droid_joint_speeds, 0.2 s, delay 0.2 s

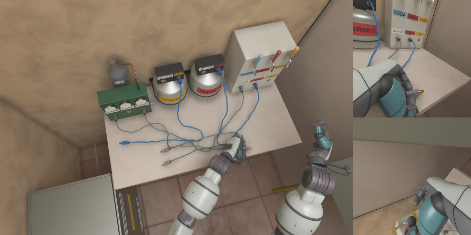R joints 17 -24 -5 126 -31 -57 139, 696 -123 358, 95 19 25, 31 -61 -73, 17, tips 24 32 133, 25 85 136, 9 54 93. L joints 20 30 -25 103 42 -45 43, 646 82 2, 6 -67 -74, -100 -6 -2, 5, tips 24 -39 133, 27 -76 135, 8 -54 93. Torso joints 560. Base. Camera 311 420 1243, 36 3 -93, 9 -100 0

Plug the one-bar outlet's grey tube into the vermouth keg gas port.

[-0.01, 0.00, 0.00, 0.01, 0.00, 0.00, 0.00, 0.86, 0.000, 0.000, 0.000, 0.000, 0.000, 0.000, 0.000, 0.000, 0.000, -0.01, -0.01, 0.09, 0.18, -0.14, -0.18, 0.21, 1.00, 0.005, -0.019, -0.009, 0.002, 0.008, -0.004, -0.001, -0.006, -0.004, 0.000, 0.000, 0.000, 0.00]
